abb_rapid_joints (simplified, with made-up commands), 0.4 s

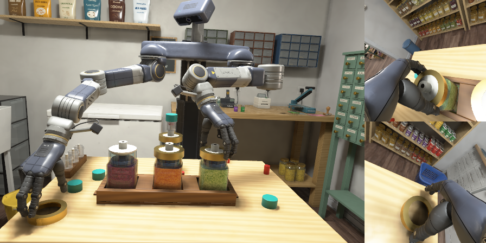R joints 41 79 -94 40 74 -43 20, 700 -418 865, 0 0 -100, 97 -26 0, 96, tips 15 -12 123, 24 106 124, 6 107 125, -10 40 66, -21 39 59. L joints 1 89 -92 68 55 -98 105, 580 13 966, 0 0 -100, -76 -65 0, 81, tips 16 2 126, 25 -94 126, 6 -94 125, -10 -40 62, -21 -40 56. Torso joints 569. Base. Camera 1277 -132 1187, -98 6 -19, 5 100 5
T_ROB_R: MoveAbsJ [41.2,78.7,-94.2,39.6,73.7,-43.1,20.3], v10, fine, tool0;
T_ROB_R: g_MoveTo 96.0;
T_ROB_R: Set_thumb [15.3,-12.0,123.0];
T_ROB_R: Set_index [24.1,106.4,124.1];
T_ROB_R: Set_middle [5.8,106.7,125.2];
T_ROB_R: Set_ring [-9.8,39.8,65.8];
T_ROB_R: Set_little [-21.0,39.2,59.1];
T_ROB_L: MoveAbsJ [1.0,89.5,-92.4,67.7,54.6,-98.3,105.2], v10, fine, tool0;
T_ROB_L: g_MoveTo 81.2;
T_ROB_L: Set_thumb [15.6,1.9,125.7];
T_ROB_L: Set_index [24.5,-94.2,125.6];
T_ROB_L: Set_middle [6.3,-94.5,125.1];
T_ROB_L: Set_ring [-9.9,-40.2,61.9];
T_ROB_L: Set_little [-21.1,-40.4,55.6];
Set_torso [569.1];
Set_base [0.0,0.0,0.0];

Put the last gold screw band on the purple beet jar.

T_ROB_R: MoveAbsJ [41.1,78.6,-94.2,39.5,73.7,-43.0,20.2], v10, fine, tool0;
T_ROB_R: Set_thumb [15.3,-12.1,123.4];
T_ROB_R: Set_index [24.1,106.4,124.2];
T_ROB_R: Set_middle [5.7,106.9,125.1];
T_ROB_R: Set_ring [-9.9,39.8,66.0];
T_ROB_R: Set_little [-21.4,38.8,58.7];
T_ROB_L: MoveAbsJ [17.2,89.3,-92.8,83.6,54.7,-72.2,70.7], v200, fine, tool0;
T_ROB_L: g_MoveTo 66.0;
T_ROB_L: Set_thumb [19.8,-66.7,110.7];
T_ROB_L: Set_index [21.0,-56.3,121.6];
T_ROB_L: Set_middle [5.2,-58.5,117.2];
T_ROB_L: Set_ring [-9.9,-41.1,57.4];
T_ROB_L: Set_little [-21.1,-40.7,52.2];
Set_torso [570.3];
Set_base [-0.1,0.0,0.0];
